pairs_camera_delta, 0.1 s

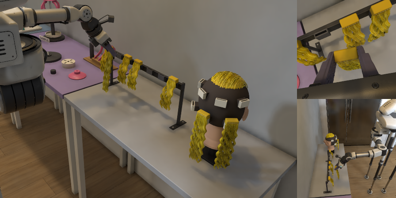R -167 -212 1308, 44 58 69, 53 46 -72, 39. Base. Camera 739, 6 -86 -50

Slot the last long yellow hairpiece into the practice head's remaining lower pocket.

position x=+29 y=+24 z=-40 rotation rx=-0.4 ry=+4.6 rz=+2.4 grip=-10 | base forward=+0 left=+0 turn_left=+0.0
